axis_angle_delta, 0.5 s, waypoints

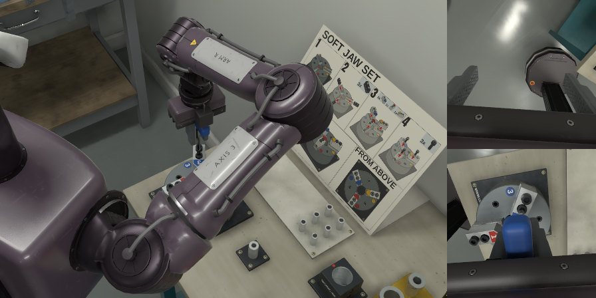R 458 -62 1053, 0 0 -100, 85 -53 0, 19. L 495 347 1214, 0 0 -100, 0 -100 0, 110. Base. Camera -191 -500 1973, 55 31 -78, 51 -86 1

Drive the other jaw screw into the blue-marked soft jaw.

right position: 0.4 0.2 0.5; rotation: 0.00 0.00 1.00 66.0; gripper: 0.0
left position: 0.0 0.0 0.0
base: 0.0 0.0 0.0
